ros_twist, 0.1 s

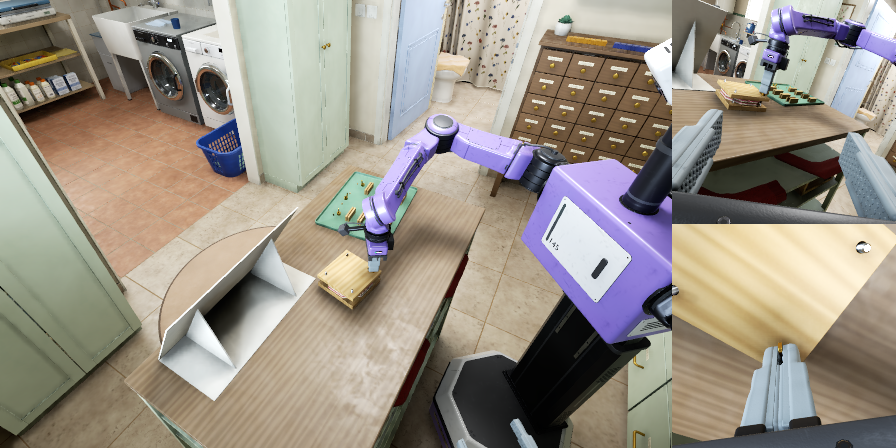R 533 -210 77, 0 0 -100, -15 -99 0, 2. L 467 285 162, 8 -100 6, -99 -7 13, 94. Base. Camera 771 449 868, -14 -73 -67, -98 20 -1

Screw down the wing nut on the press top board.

right_twist: {linear: {x: 0.000, y: 0.000, z: 0.000}, angular: {x: 0.00, y: 0.00, z: -2.08}}
right_gripper: {position: 0.001}
left_twist: {linear: {x: 0.000, y: 0.000, z: 0.000}, angular: {x: 0.00, y: 0.00, z: 0.00}}
left_gripper: {position: 0.094}
cmd_vel: {linear: {x: 0.000, y: 0.000}, angular: {z: 0.00}}
